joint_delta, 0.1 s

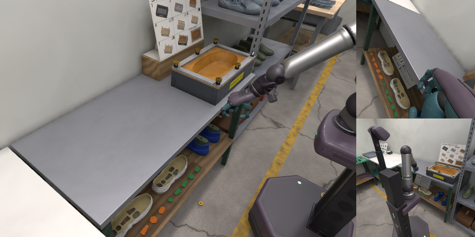R joints -36 18 -2 112 0 12 1, 460 286 886, 0 0 -100, 84 54 0, 24, tips 16 19 106, 17 74 108, 6 44 74, -10 40 66, -21 39 60. Torso joints 574. Base. Camera 226 1066 1509, 42 -64 -64, -81 -59 7

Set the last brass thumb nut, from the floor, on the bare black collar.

R504503504502493495507501t499500500i500500500m500500500r500500500l501500499 T475 B500500500
